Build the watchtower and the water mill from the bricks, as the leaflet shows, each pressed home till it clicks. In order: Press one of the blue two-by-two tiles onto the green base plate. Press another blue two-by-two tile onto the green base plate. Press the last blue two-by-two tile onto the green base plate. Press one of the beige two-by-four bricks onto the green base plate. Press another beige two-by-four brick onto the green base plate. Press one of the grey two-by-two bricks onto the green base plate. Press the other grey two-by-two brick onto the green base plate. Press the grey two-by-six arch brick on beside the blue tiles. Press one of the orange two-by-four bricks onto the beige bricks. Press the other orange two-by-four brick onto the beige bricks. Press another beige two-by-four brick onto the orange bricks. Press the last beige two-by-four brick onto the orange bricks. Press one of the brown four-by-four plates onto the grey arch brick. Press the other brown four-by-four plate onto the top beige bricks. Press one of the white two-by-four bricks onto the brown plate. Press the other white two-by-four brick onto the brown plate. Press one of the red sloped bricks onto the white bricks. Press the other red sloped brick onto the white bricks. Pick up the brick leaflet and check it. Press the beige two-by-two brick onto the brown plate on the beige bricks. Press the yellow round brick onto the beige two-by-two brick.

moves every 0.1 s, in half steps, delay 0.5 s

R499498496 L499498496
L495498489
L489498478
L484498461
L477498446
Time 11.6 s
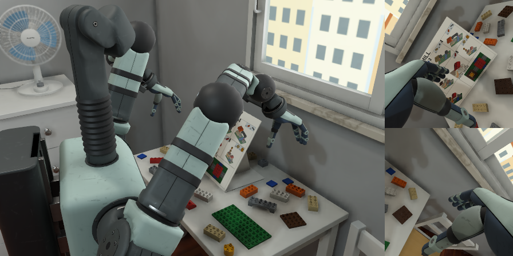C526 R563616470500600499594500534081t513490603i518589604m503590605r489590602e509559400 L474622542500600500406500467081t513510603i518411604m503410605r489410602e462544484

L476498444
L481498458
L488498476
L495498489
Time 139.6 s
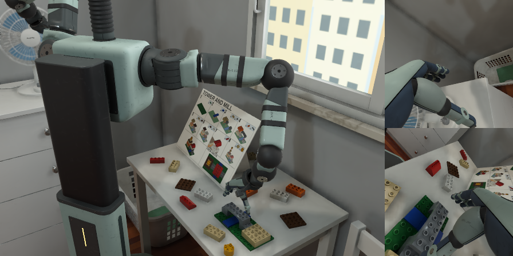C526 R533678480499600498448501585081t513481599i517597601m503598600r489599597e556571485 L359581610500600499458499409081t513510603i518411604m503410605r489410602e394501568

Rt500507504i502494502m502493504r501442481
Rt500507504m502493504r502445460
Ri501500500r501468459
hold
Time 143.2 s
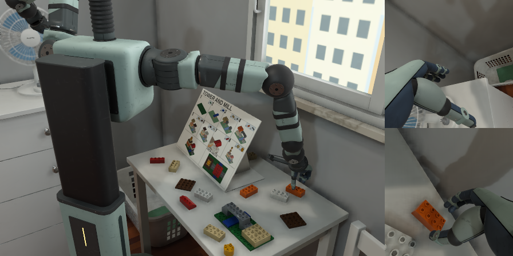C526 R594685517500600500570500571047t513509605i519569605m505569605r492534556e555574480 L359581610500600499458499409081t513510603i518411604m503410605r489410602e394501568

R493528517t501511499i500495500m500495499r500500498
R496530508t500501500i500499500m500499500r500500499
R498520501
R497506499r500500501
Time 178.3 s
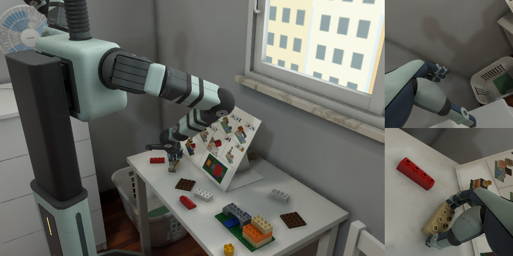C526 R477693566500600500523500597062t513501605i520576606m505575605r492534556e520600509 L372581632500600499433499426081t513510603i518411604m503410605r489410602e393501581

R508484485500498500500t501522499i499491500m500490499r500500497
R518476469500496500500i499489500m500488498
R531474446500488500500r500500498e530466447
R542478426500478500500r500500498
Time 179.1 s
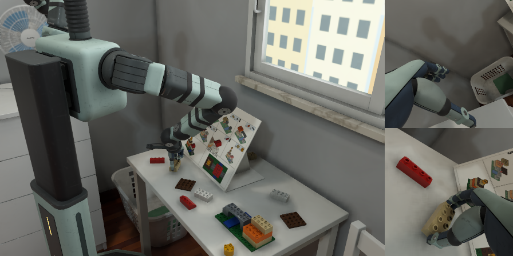C526 R479689561500600500521500598058t513503605i520574605m506574605r492534553e524595502 L372581632500600499433499426081t513510603i518411604m503410605r489410602e393501581

R550482413499464498500
R549484416499464498500r500501498
R550484413500464500500
R550484413498464501500
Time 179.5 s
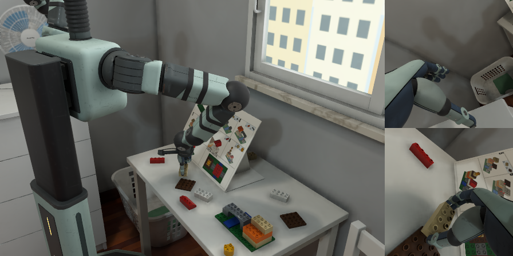C526 R491685543500600500499500600058t513503605i520574605m506574605r492534551e529584483 L372581631500600499433499426081t513510603i518411604m503410605r489410602e393501581

R552482412497466499500
R552482412499468498500r500501499e470480423
R547484416500476500500e470486438 Le501500504
R541486424498484501500e487474477 Le504502501
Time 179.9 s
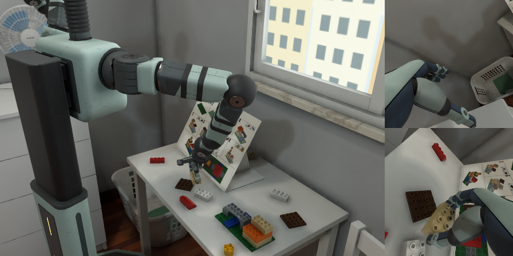C526 R502682524501600500472500596058t513503605i520574605m506574605r492534549e527574464 L372581631500600499433499426081t513510603i518411604m503410605r489410602e393501581

R546484425498490501500e497464499 Le503504501
R552482417
R554482410499498498500
R552482406
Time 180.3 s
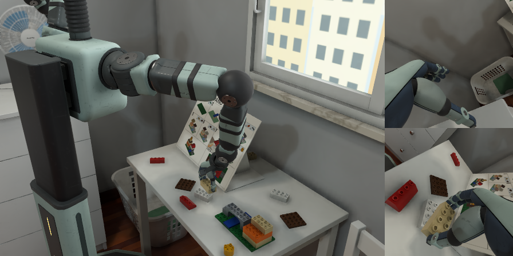C526 R513678505501600500450500587058t513503605i520574605m506574605r492535548e521569448 L373581631500600499433499426081t513510603i518411604m503410605r489410602e393501581

R551482409
R552484411
R550492413
R546504419
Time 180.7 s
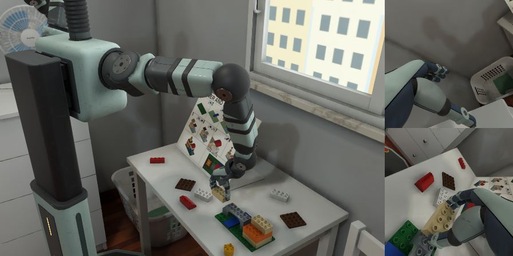C526 R524675487501600500445500583058t513503605i520574605m506574605r492536547e520561449 L373581631500600499433499426081t513510603i518411604m503410605r489410602e393501581

R535520439
R519534467
R506528486
R500512494
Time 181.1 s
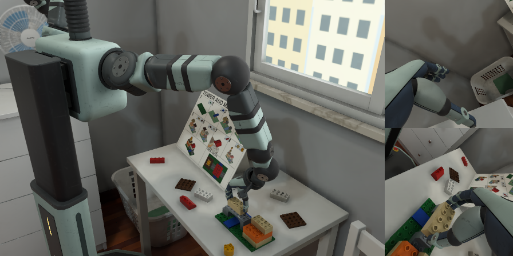C526 R535671467502600500444501583058t513503605i520574605m506574605r492536547e519561447 L372581631500600499433499426081t513510603i518411604m503410605r489410602e393501581

Rt499521499i500490500m499489499
hold
hold
hold
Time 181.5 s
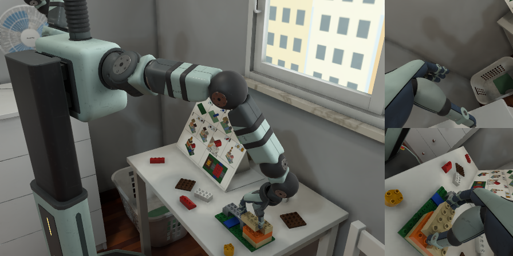C526 R542676456501600500444500583058t513503605i520574605m506573605r492536547e518570444 L373581631500600499433499426081t513510603i518411604m503410605r489410602e393501581

hold
R497496503
Rt502520499
hold
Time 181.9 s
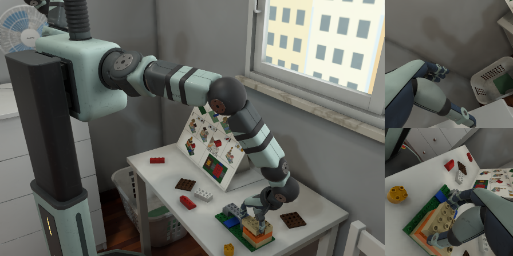C526 R542677456501600500444501583058t512503605i520574606m505574605r492536547e518570444 L372581631500600499433499426081t513510603i518411604m503410605r489410602e393501582

hold
hold
R498504501500502500500
R501508502501504502500
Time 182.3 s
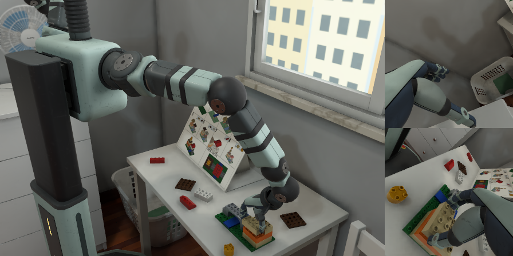C526 R542677456501600500444501583058t511503605i520574606m505574605r492536547e518570444 L373581631500600499433499426081t513510603i518411604m503410605r489410602e393501581

R504510501501504502500
R504510501498504501500
R500510500
R499506503
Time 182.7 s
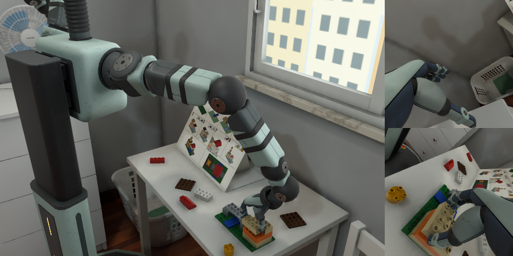C526 R542677456501600500445501583058t512503605i520574606m505574605r492536547e518571444 L373581631500600499433499426081t513510603i518411604m503410605r489410602e393501581

R498502501
R498500501
hold
hold
